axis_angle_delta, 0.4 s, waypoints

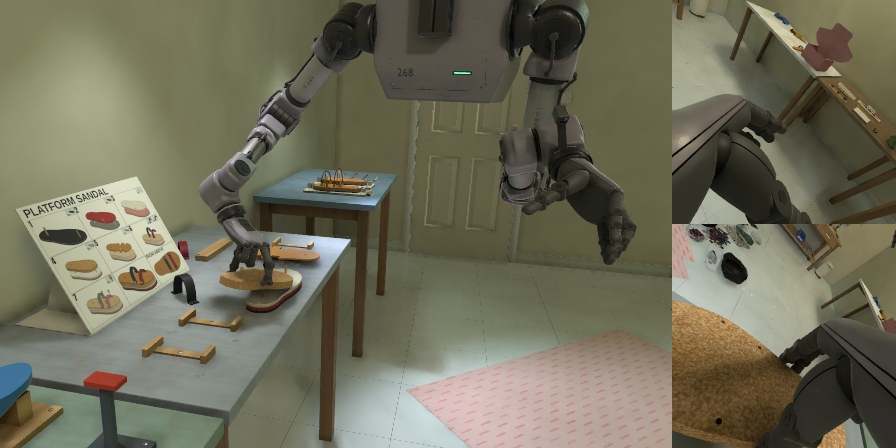R 246 -361 88, 21 2 -98, -1 100 2, 85, tips 13 -6 125, 25 97 127, 5 92 126, -12 43 56, -28 40 51. L 407 310 352, 84 -29 -45, -22 -95 20, 96, tips 15 12 123, 26 -105 124, 5 -106 125, -16 -106 122, -40 -102 103. Base. Camera 1167 337 526, -86 -44 -26, -46 89 3

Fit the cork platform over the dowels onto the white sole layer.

right position: -7.4 -0.2 -0.7; rotation: 0.23 0.12 0.97 14.3; gripper: 7.0; thumb: 0.2 3.5 0.1; index: 0.0 -1.1 0.2; middle: 0.0 -2.4 -0.4; ring: 0.0 0.0 0.0; little: 0.0 0.0 0.0
left position: 0.0 0.0 0.0; rotation: 0.33 -0.19 0.92 0.1
